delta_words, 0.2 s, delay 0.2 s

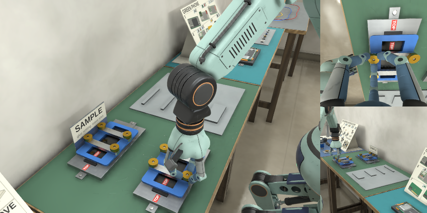R 57 502 443, 1 100 0, -51 0 86, 20, tips 0 -18 145, 16 8 145, -15 10 145. Base. Camera 554, -1 56 83, 100 2 0

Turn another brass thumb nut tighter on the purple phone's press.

R up 1 cw 13 close 20t501518491i470496484m517480486 B500500500
